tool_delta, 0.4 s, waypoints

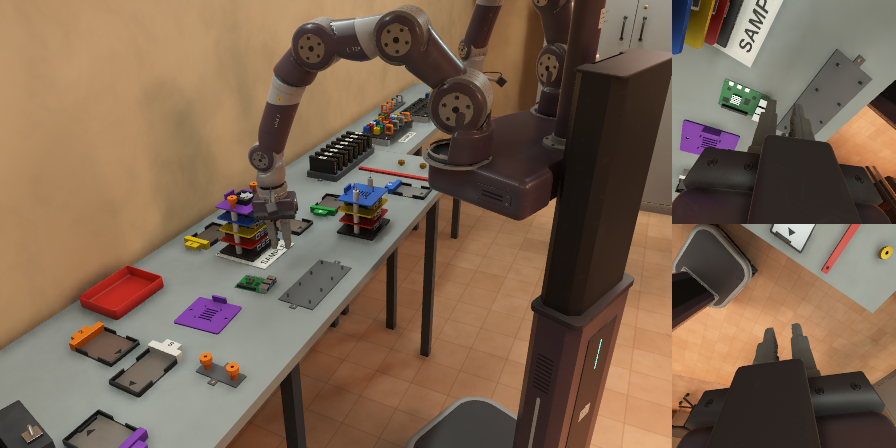R 362 537 1579, 0 100 0, -20 0 98, 21. L -153 658 1153, 6 100 1, 99 -6 -11, 20. Base. Camera 1604, -2 47 88, 100 4 0

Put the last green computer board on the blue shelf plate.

R501500500 L450467539506498533500
